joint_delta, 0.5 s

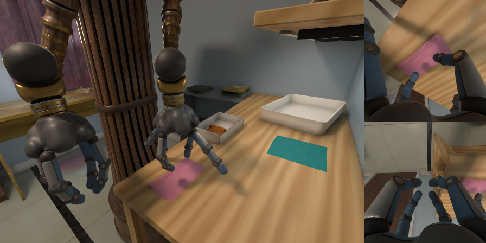R joints -47 -27 67 124 28 -95 -53, 451 -476 888, 26 0 -97, 67 72 18, 33, tips 0 -26 179, 25 0 179, 0 26 179, -26 0 179. L joints -56 25 12 82 -7 -104 -42, 521 -227 861, 5 0 -100, -8 100 0, 59, tips 0 40 179, 145 0 159, 0 -39 179, -146 0 157. Torso joints 482. Base. Camera 825 -540 1178, -62 68 -40, 75 66 -4

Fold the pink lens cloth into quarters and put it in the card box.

R500500500500500500500499t500500500i500500500m500500500r500501501 L508509497462511520477501t500500500i502500499m500500500r500500500 B500500500
